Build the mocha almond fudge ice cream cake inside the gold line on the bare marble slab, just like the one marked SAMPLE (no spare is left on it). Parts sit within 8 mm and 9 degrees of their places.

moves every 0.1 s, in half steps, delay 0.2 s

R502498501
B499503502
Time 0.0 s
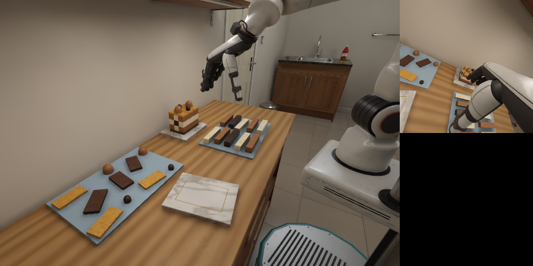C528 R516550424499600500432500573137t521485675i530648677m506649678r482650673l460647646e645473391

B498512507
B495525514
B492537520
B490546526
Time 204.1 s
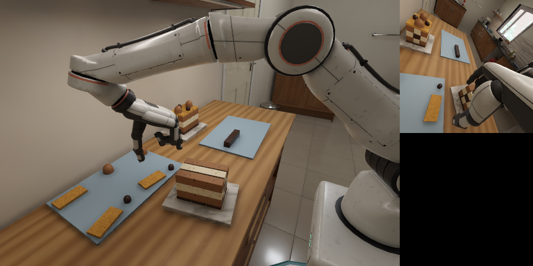C528 R464589383502600501585498553072t521503677i522630678m509562605r486557594l470556585e537508342

R467582522500474503500
R470574517500476503500
R479554513500482503500
R488532508500490503500
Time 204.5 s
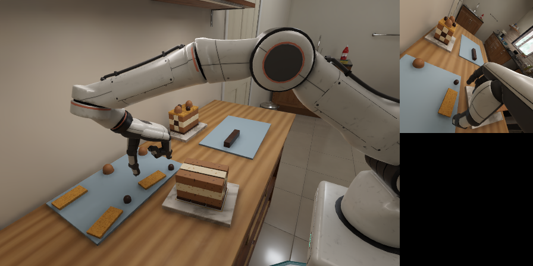C528 R455606388502600501571498570072t521503677i522630678m509562605r486557594l470556585e532516343

R496514505
R502504501500498503500
hold
R503496500
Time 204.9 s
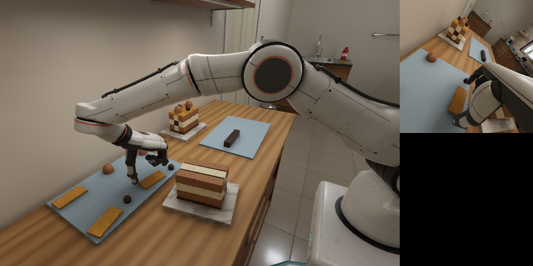C528 R452613389502600501566498575072t521503677i522630678m509562605r486557594l470556585e531517343

hold
hold
R506516499
R508534499
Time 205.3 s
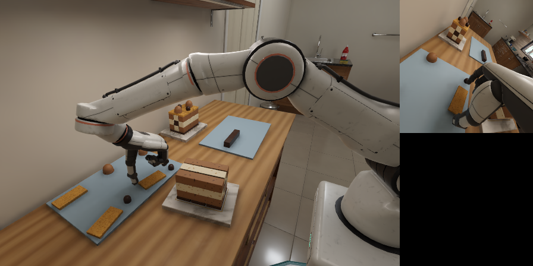C528 R452612389501600501566499575072t521503677i522630678m509562605r486557594l470556585e531517343

R507534501500500503500
R504520501
R503508500
hold
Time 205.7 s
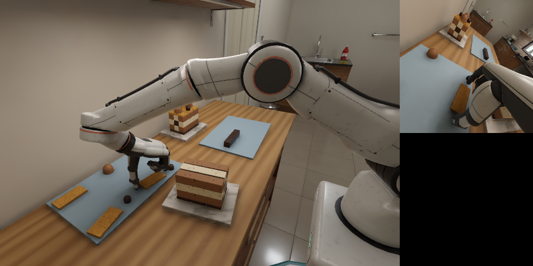C528 R453619389500600501566499575072t521503677i522630678m509562605r486557594l470556585e531518343

R502498501
hold
hold
R502500501500502497500
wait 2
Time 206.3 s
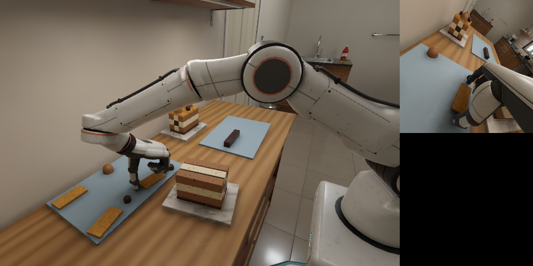C528 R453620389500600501566499575072t521503677i522630678m509562605r486557594l470556585e530519343

R504500501
hold
hold
Rt500503500i500498500
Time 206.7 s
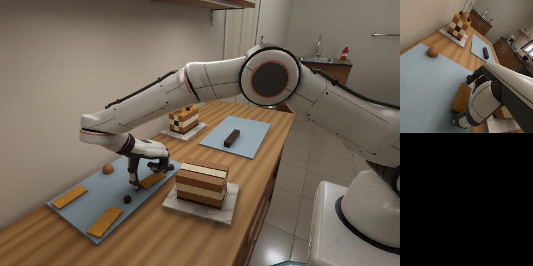C528 R453620389501600501567499574073t521502677i522630678m509562605r486557594l470556585e530519343

Rt500505500i500496500
hold
Rt500505500i500496500
Rt500506500i500496500
Ri500496500
Rt500506500i500496500
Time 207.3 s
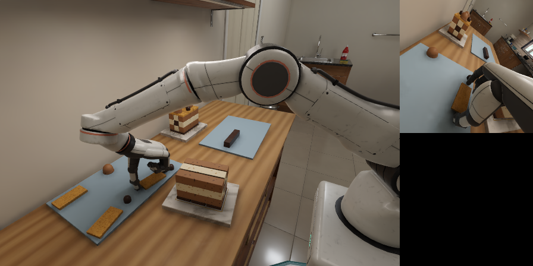C528 R453620389501600501567499574066t521506676i522625678m509562605r486557594l470556585e530519343

Rt500506500i500496500
Ri500496500
Rt500504500i500497500m500500499r500500499l500500499
Rt500505500i500496500m500500496r500500496l501500496
Rt500506500m500500495
Ri500495500m500500495r500500496l501501496
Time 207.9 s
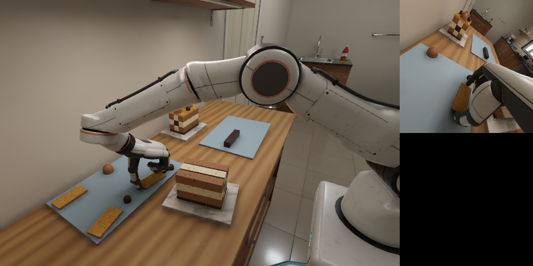C528 R453620389501600501567499574061t521510676i522621678m509562604r486557593l470556583e530519343

Rm500500496r500500496l500501497
Rm500500496r500501496l500501497
hold
R502492501
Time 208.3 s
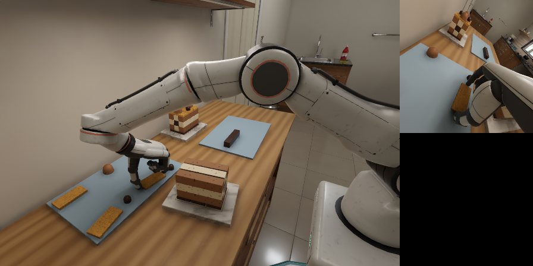C528 R453620389501600501567499574061t521510676i521621678m509562598r486557587l470557579e530519343

R503484500m500500499r499501498l500500499
R504466501
R507452498
R517440496500496500500
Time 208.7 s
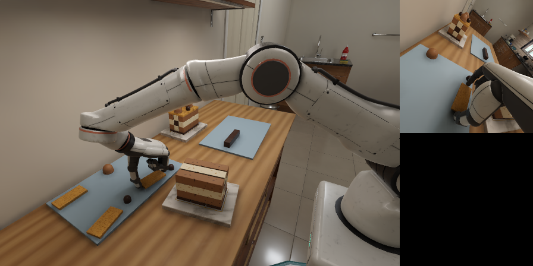C528 R453616389501600501567499574060t521510676i521621678m509562596r486558585l469557577e531518343

R526430490500494500500
R540422486500494500500
R551418482500492500500
R559422479500490500500
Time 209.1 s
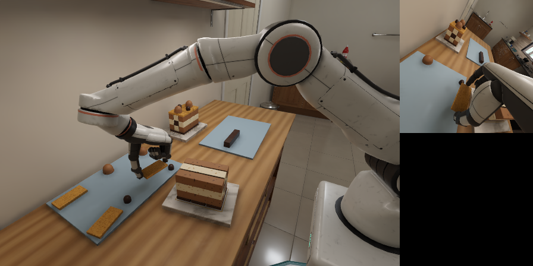C528 R458602387500600501564499577060t521510676i521621678m509562596r486558585l469557577e538506341

R566426477500488497500
R575442472500486497500
R584462468500486497500
R592480464500484497500
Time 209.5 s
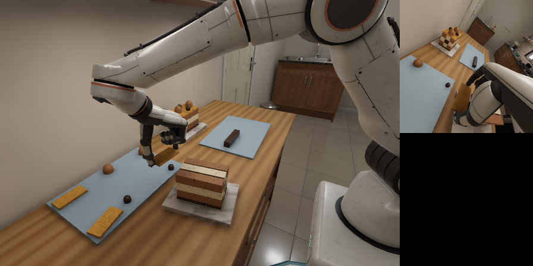C528 R472587381500600501556499583060t521510676i521621678m509562596r486558585l469557577e555490337

R595492464501482498500
R597498464501482498500
R596500465500484497500
R589500467498486499500
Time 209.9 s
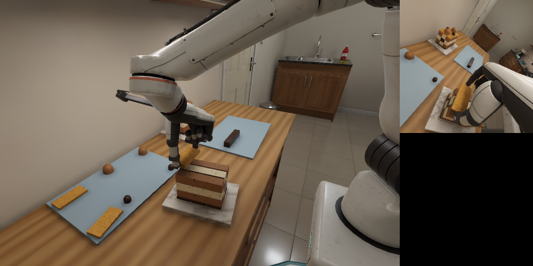C528 R492584373500600502545498590060t521510676i521621678m509562596r486558585l469557577e577478332

R580500470498486499500
R558500477500490497500
R534500487500494497500
R517500496
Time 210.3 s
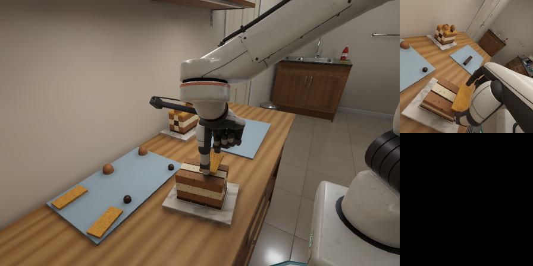C528 R509585366499600502535498594060t521510676i521621678m509562596r486558585l469557577e594474330

R506500499
hold
hold
hold
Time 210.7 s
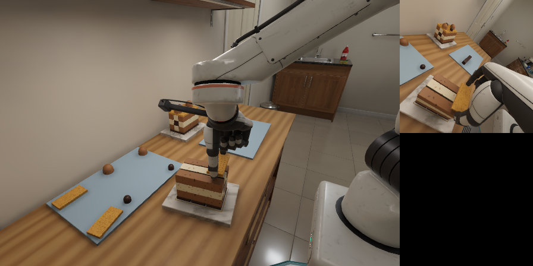C528 R511585365500600502534498594060t521510676i521621678m509562596r486558585l469557577e596474330

hold
R500514503498500496500
R500528503498500493500
R500532503497500495500
R500524503
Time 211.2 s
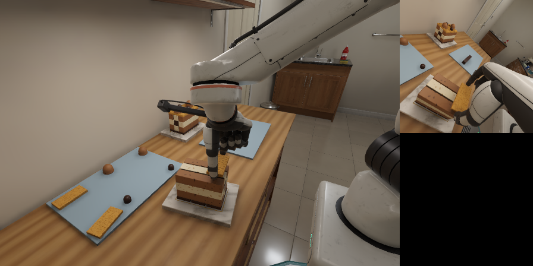C528 R511587366502600501534498594060t521510676i521621678m509562596r486558585l469557577e593474330

R502516501500500500500
R502510501
hold
hold
